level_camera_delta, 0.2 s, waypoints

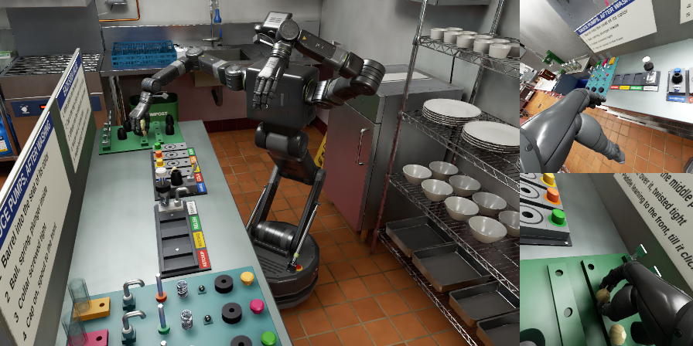R -540 764 1696, 1 100 0, -51 0 -86, 23, tips 15 27 125, 24 64 126, 6 66 125, -10 40 66, -21 39 59. L 27 430 1227, 0 100 0, 50 0 86, 96, tips 15 12 123, 21 -106 124, 4 -106 125, -13 -107 122, -28 -104 102. Base. Camera 1705, 1 50 87, 100 -2 0

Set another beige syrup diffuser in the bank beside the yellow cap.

R500501500500500500483t504532488i498488495m500486494r500500497l501500497 L500500500 B500500500
